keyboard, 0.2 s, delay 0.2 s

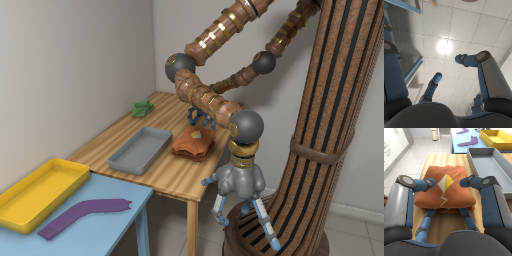R 49 692 1324, -31 40 -86, -57 65 51, 90, tips 0 -52 179, 52 0 179, 0 58 178, -58 0 178. L 134 586 585, 0 100 0, 82 0 58, 54, tips 0 37 179, 146 0 157, 0 -37 178, -142 0 161. Base. Camera 1580, 1 47 88, 100 -2 0

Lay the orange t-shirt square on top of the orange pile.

R> d2 w8 i1 z6 middle 1 -4 1 ring 6 -1 0
